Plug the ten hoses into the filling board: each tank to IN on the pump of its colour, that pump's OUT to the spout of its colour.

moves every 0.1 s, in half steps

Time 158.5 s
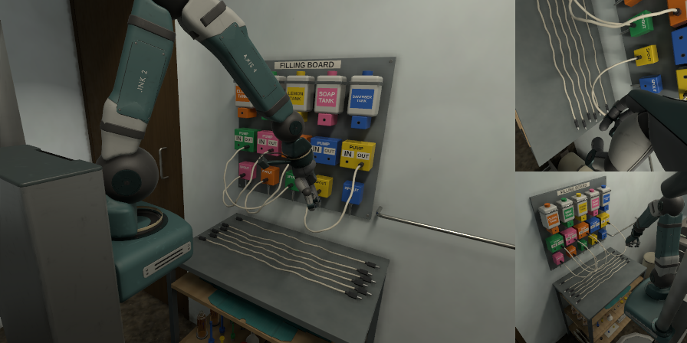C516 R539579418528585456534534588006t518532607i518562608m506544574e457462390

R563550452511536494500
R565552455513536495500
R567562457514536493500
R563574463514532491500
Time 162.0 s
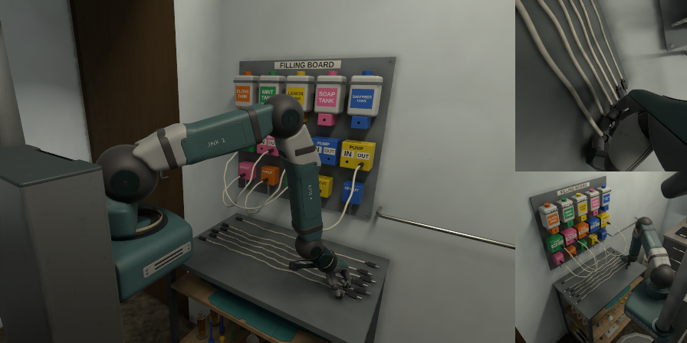C516 R569650429535590472563500578002t518535607i518561608m506544574e512517410

Rt500502500i501494500
hold
Rt500497500i501494500
Rt500496500i501494499
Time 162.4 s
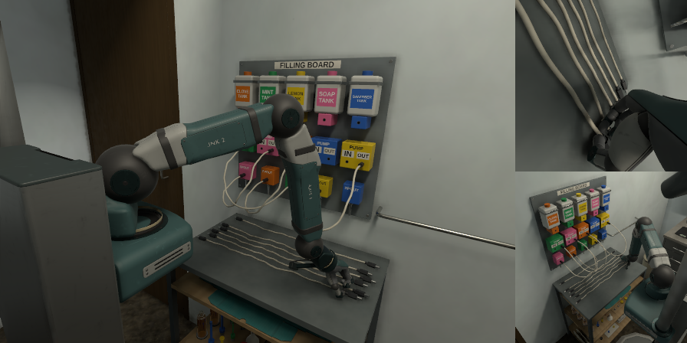C516 R569650429535590472563500578000t518536607i519557609m506544574e512517410

Ri501494499
Ri501494499
Rt500504498i500496497
Rt501510495i502491494m500500497
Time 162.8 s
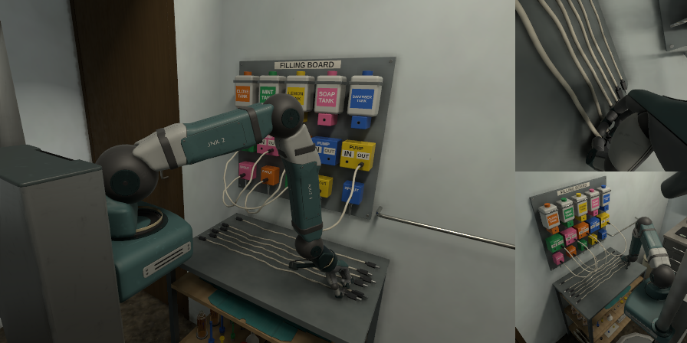C516 R569650429535590472563500578000t518533607i519553609m506544574e512517410

Rt502516492i503487490
R497502495t501515492i502486490m500500497
R495496495m500500497
R499482494m500500497
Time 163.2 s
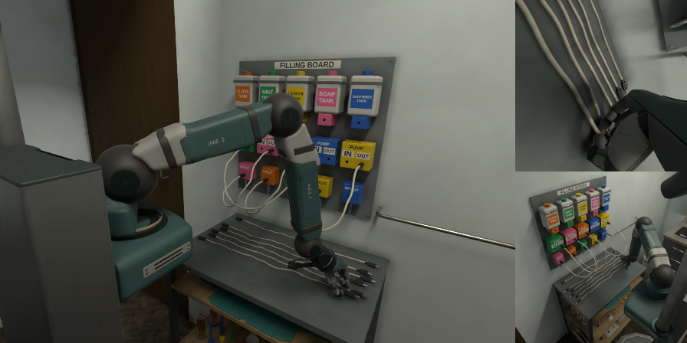C516 R569650429535590472563500578000t518537605i520553607m506544571e512516410

R500468492m500500497
R497454493t501510495i502489494m500500497
R497440493t500506497i501493496m500500497
R497448493t500506498m500500497
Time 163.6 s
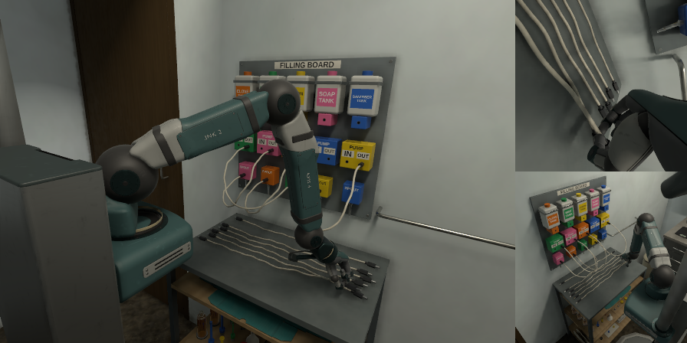C516 R568642428535589472563500578000t518537605i519553608m506544567e509508408

R499472494m500500497
hold
Rm500501498
R500500500
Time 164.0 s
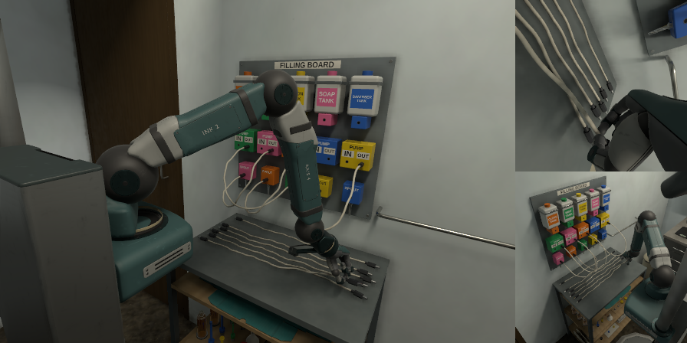C516 R568637427534589471563501578000t518537606i519553608m506544564e508505408

R492484488494496501500
R478456469484488501500
R467432454475480501500
R463424453473476502500t501507496i502492495
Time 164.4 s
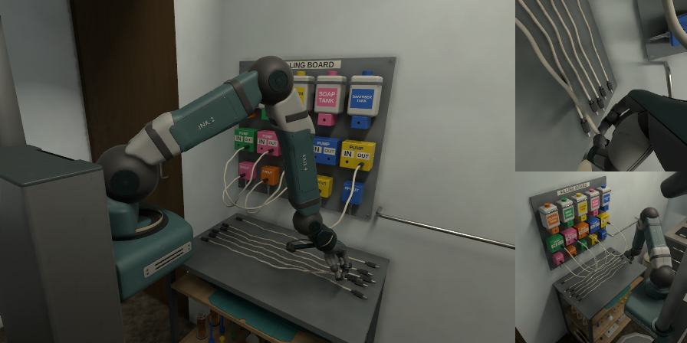C516 R565631423536587467558507581000t518537606i519553608m506545563e504496405

R466426458472474506500t501509495i502490494
R468430467472474506500t501511494i502489493
R471432471474472507500t500512494i500488492
R473432476474470507500t501514493i502486491
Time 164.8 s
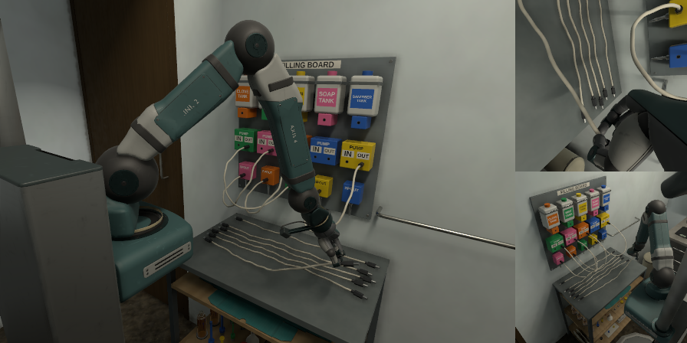C516 R558614414541580457540527588000t518537606i519553608m506545563e493482400

R475432482476470505500t501515491i503485490
R480432489477470503500
R484432499479468504500
R488432508479466502500
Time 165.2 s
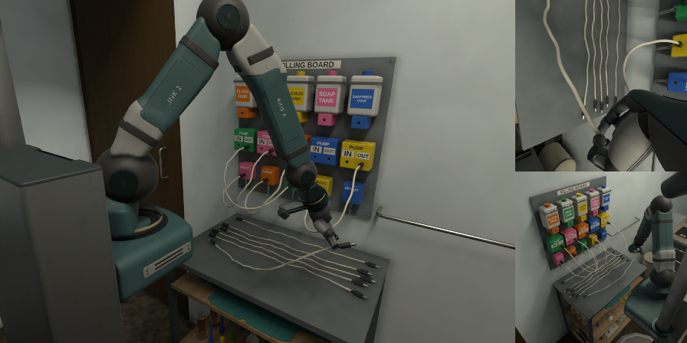C516 R553600412550574454519543589000t518537606i519553608m506545563e480472396

R491430514482466500500t501514493i502486491
R493430521482466500500t501513493i502487492
R495428523484466499500t500509496i501490495
R496430526484466499500t500507496i501492495
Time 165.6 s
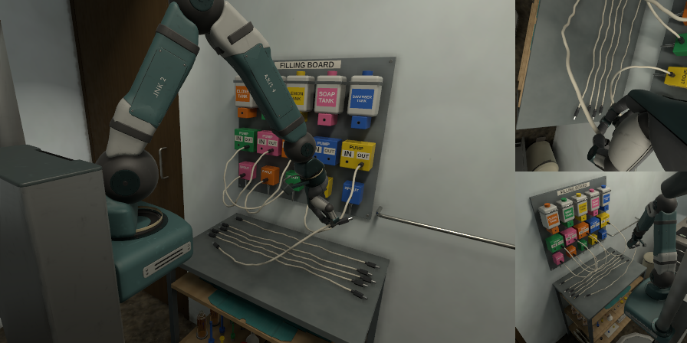C516 R552585416561568459497554584000t518537606i520553609m506545563e469466394

R498430526484466499500
R498432528484464497500t500508496
R501440533484464497500
R506450538484466499500
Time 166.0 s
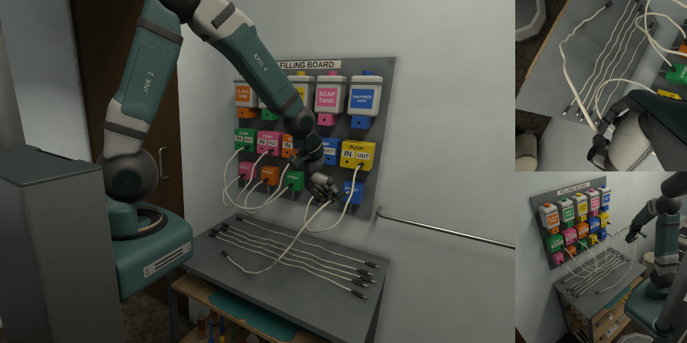C516 R552571423572562469478563574000t518536606i520553609m506545563e460463392

R514464548485466503500
R524478560485466503500
R531496572485466505500
R537510584484468509500t500510495i501490494
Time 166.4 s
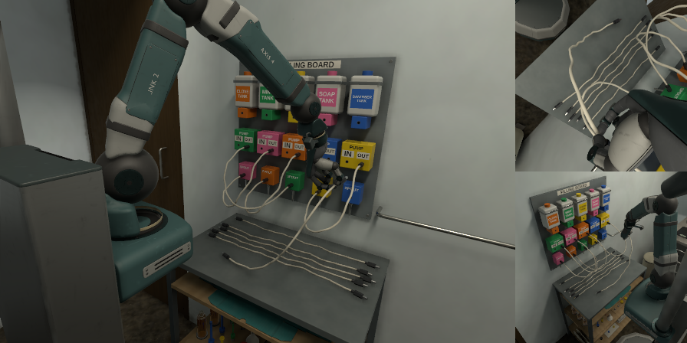C516 R556565433577561479462569561000t518536606i520553609m506545563e464465396

R544526589484472515500t500509496i501491495
R546542592484478519500t500510495i501489493
R547554588486484519500t501512494i502488492
R545562583488490518500t501513493i502487491
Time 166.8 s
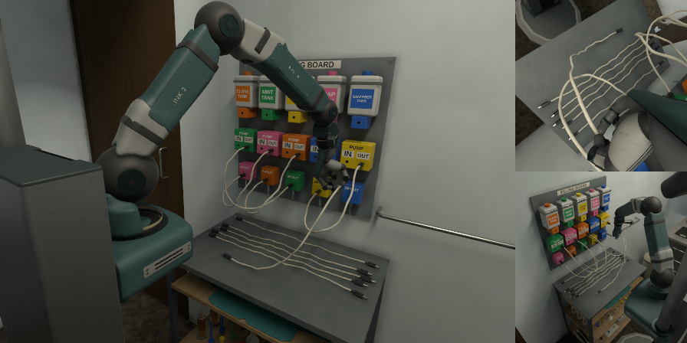C516 R566574453571569485442569543000t518537606i520553609m506545563e480476410

R543570577491492512500t501515492i502485490
R542576570494494509500t501516490i503484488
R538576561497494505500t502516490
R532568550
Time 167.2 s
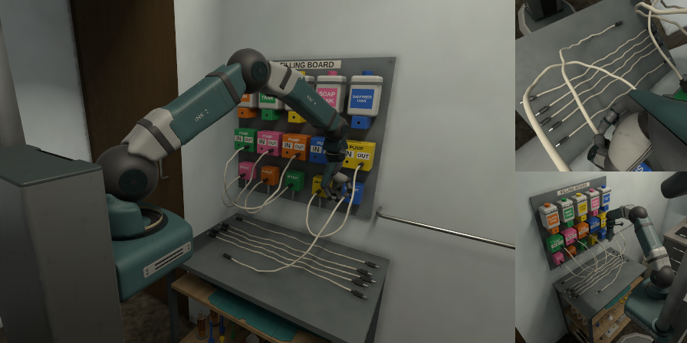C516 R574589468566574484434566536000t518537606i519552609m506545563e494496422

R521546533500498500500i503484489
R509520514
R501504504t501514492i503486490
Rt501510494i502489493
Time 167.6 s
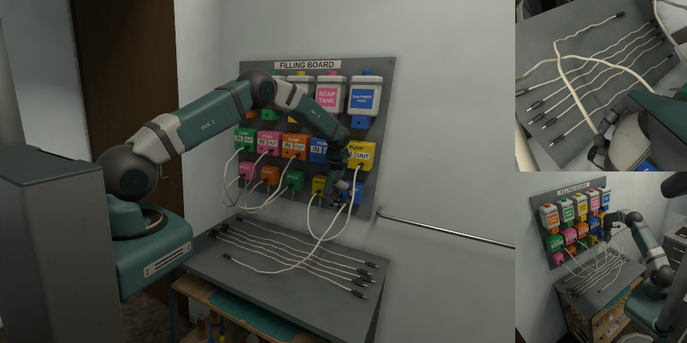C516 R577596472565574485434566535000t518537606i519552608m506545563e497503426

Rt501508496i502492495
hold
R500498502t500508496
R500496508
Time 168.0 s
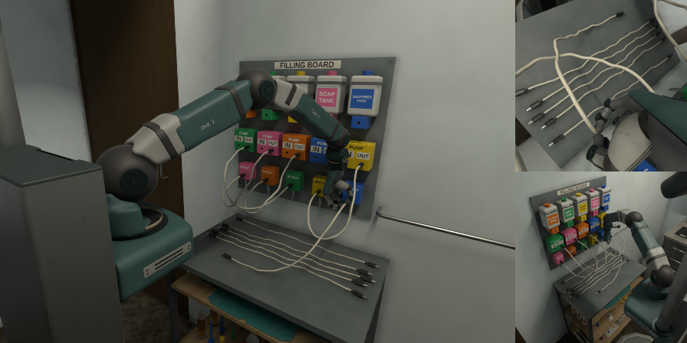C516 R577596473566574485434566535000t520536606i524552609m506545563e497503426

R502496511
R504498509
R507500508
R508500510
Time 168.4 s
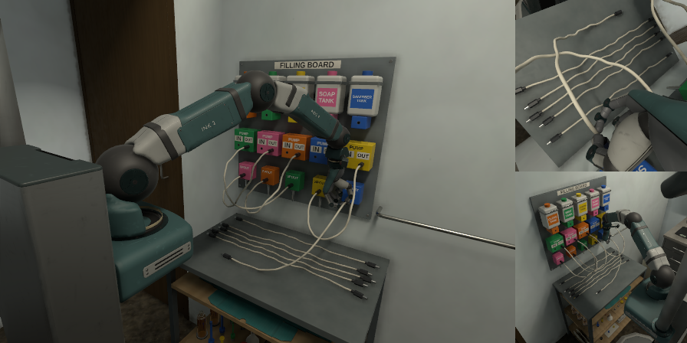C516 R578595475566574485434566535000t520536606i524552609m506545563e498505427

R506500510
hold
R502500502500498500500t499509496
R502500502t499508496m500500501
